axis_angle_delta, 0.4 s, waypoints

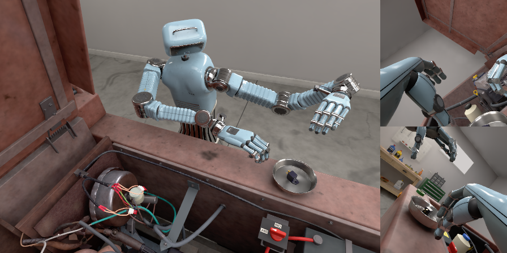R 435 449 965, 10 45 -89, 19 87 46, 29, tips 16 66 126, 25 112 128, 6 112 127, -11 113 122, -28 116 107. L 348 618 1086, 58 -16 -80, -77 20 -61, 108, tips 16 -22 127, 25 -156 128, 7 -155 127, -12 -156 123, -28 -156 103. Camera 1009 497 1633, -64 -36 -68, -42 90 -8

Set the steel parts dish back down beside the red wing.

right position: 0.2 -1.9 0.2; rotation: -0.97 0.19 -0.18 5.1; gripper: 2.9; thumb: 0.0 0.0 0.0; index: 0.0 0.0 0.0; middle: 0.0 0.0 0.0; ring: 0.0 0.1 0.0; little: 0.0 0.0 0.0
left position: 0.0 0.0 0.0; rotation: 0.54 0.51 0.67 0.1; gripper: 10.7; thumb: 0.0 0.0 0.0; index: 0.0 0.0 0.0; middle: 0.0 0.0 0.0; ring: 0.0 0.0 0.0; little: 0.0 0.0 0.0
